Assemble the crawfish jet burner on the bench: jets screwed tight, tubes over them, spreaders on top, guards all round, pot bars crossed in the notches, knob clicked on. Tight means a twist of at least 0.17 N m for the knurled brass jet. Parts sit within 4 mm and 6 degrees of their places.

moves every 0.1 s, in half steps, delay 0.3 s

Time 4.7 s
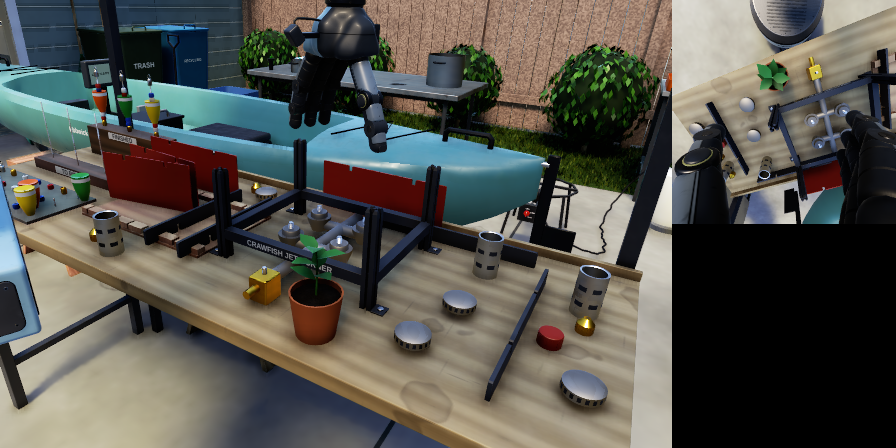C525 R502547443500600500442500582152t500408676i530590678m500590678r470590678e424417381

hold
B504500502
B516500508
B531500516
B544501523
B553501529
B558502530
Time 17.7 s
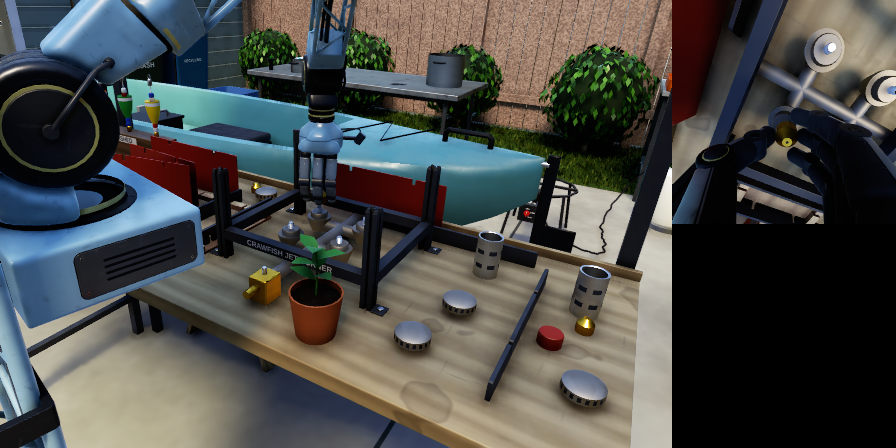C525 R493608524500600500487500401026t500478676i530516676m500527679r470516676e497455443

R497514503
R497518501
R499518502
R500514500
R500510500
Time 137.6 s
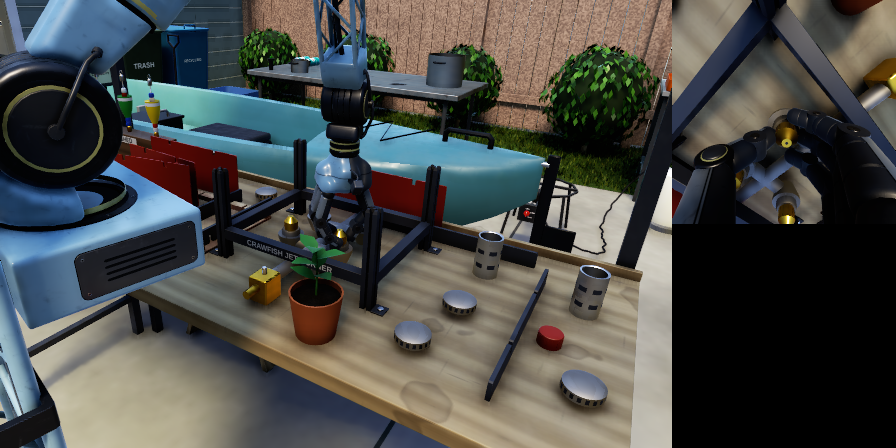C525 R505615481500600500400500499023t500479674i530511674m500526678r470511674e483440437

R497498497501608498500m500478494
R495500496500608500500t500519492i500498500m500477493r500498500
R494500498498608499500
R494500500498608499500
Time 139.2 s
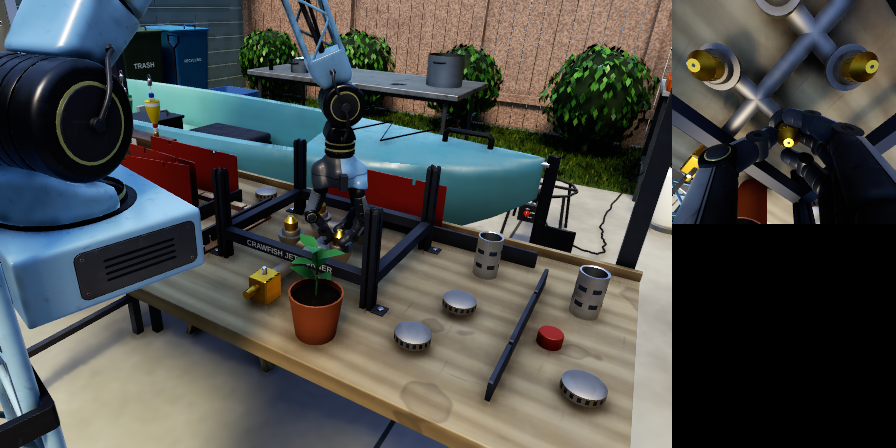C525 R503614481501600501600499495023t500481675i530506674m500527680r470507674e450442466

R501500503499598502500
R501500503501596503500i500499500r500499500
R502502501501598503500m500474492e463530535
R496502494499598504500
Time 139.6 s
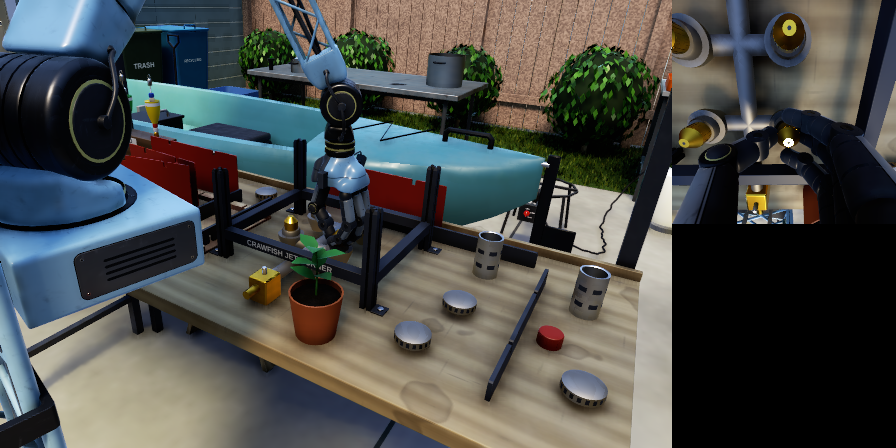C525 R504614483501600500565499424023t500481675i530506674m500528680r470506674e440447475

R491502495499598504500t500519492r500498499
R491502496500598504500t500522490m500476493
R493502495501596503500m500474492e470530529
R490502498500594504500e467532530
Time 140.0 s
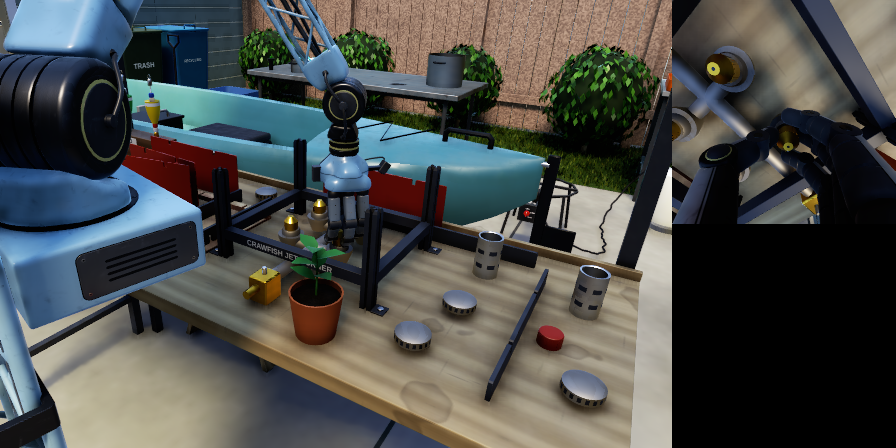C525 R505614483501600500510500400022t500482675i530505674m500528680r470506674e433453482

R487504499500596504500e470532527
R487504501501596503500t500520491m500478493e472528523
R485504505503596503500t500510496m500489497r500496499e472526522
R487504506503596503500t500500499m500499500r500496499e474528522
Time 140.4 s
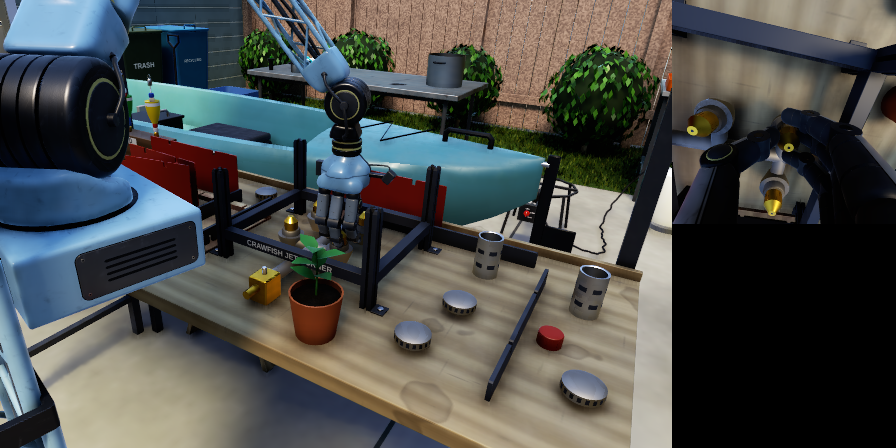C525 R507614481501600499446500416021t500483675i530505674m500527680r470511675e427460488

R489504506503592503500t500499500i500501500m500501500r500498499
R492504510501580503500r500498499
R494504515502562501500t500500499i500502500m500504500
R498504512502536501500t500500499i500503500m500502500r500498499
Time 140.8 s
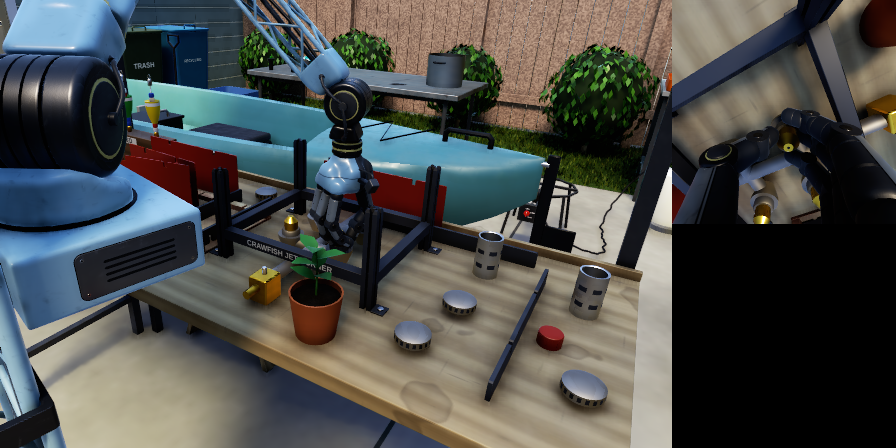C525 R506614479501600499404500474022t500480675i530505674m500525680r470514677e422465492

Rt500496499i500507501m500504499r500505500
Rt500491500i500516503m500505498r500513501
R501500498t500487500i500519503r500516502
Rt500492501i500515503m500501499r500513502
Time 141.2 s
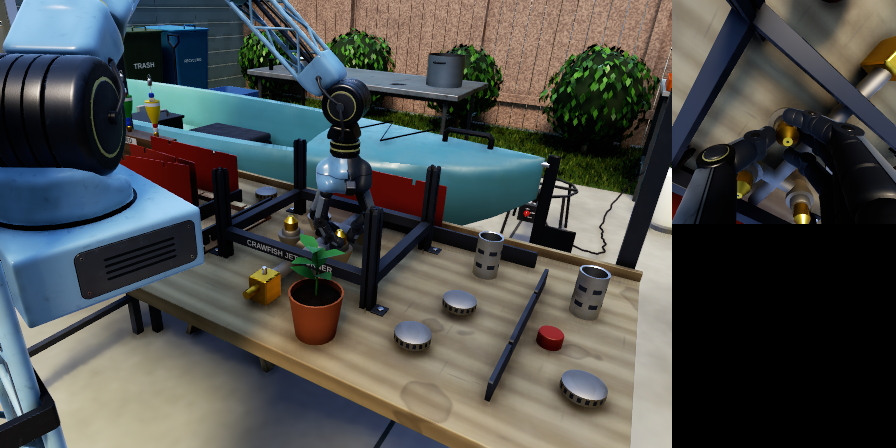C525 R506614482500600501400500495031t500477675i530511674m500531680r470513675e420467493

Ri500509502m500498500
R500498500m500497500r500504501
R499490502i500502500m500497499
R499478502500498500500e485492494
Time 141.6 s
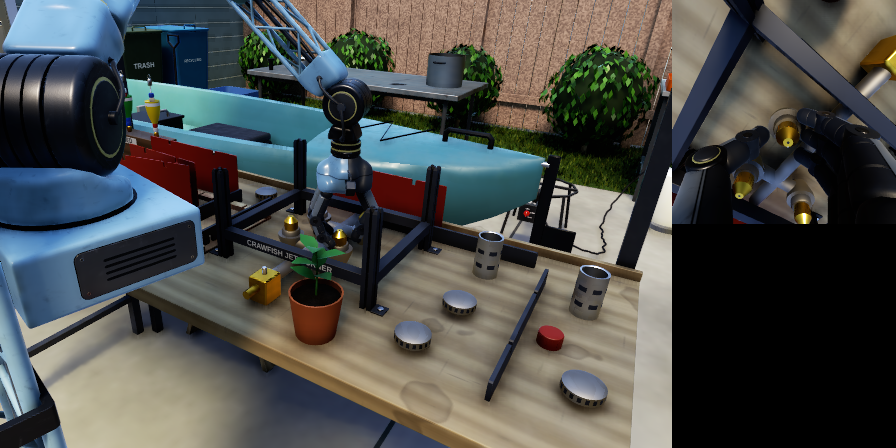C525 R506614481500600501400500495042t500468676i530527678m500533679r470528677e421467493

R504462500500494500500i500501500
R517450500498488499500t500498500i500504500m500502500r500503500
R536446501499484502500t500494500i500507500m500506500r500507500
R555452502499478502500t500491500i500509500m500509500r500510500
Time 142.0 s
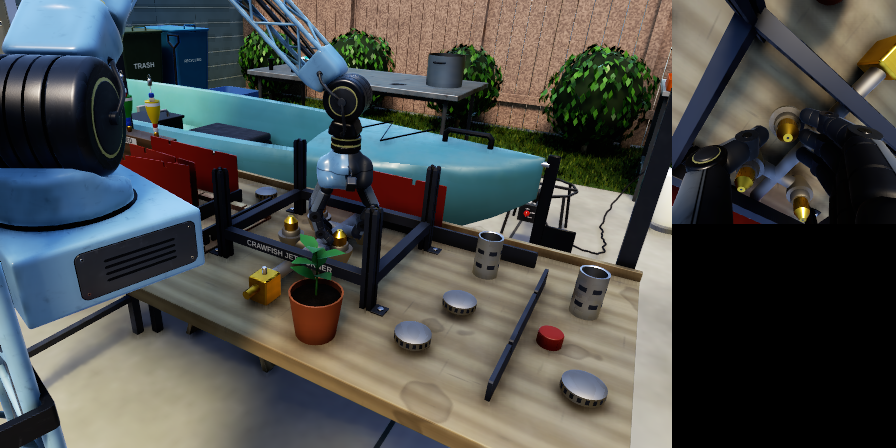C525 R506610482500600501400500493039t500467676i530529678m500530678r470529678e418465492

R575466499497474501500t500490500i500510500m500510500r500510500
R590480500498470499500e567512504
R603492499500468500500e581522505
R610500499500468500500
